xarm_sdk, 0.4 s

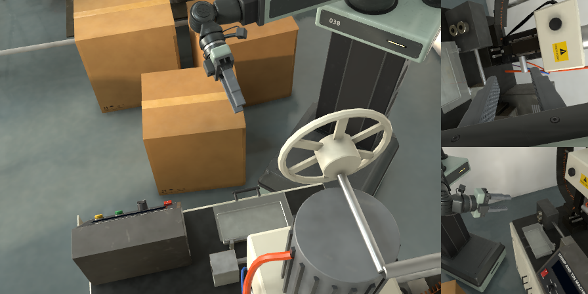R 629 -115 1155, 51 76 -41, 29 30 91, 45. Camera 1282 302 2037, -47 -35 -81, -55 84 -4
arm.set_servo_cartesian([629.2, -114.8, 1155.2, 114.2, -3.6, 144.2])
arm.set_gripper_position(347)

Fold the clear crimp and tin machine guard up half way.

arm.set_servo_cartesian([629.2, -114.8, 1109.3, 113.5, -3.6, 144.3])
